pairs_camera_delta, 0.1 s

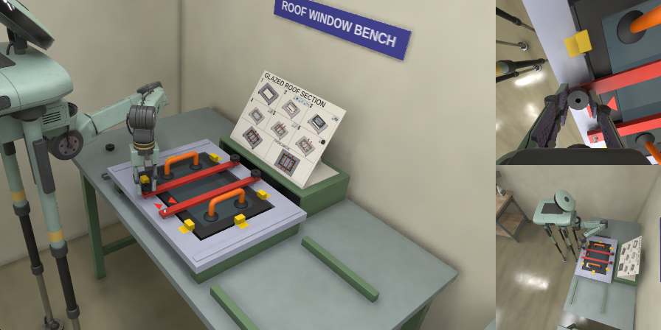R -326 68 1381, -9 84 53, 94 -11 33, 33. Base. Camera 953, 8 -84 -53

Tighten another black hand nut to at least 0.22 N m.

position x=+1 y=+1 z=+1 rotation rx=-0.5 ry=+4.4 rz=+2.8 grip=-8 | base forward=+0 left=+0 turn_left=+0.0
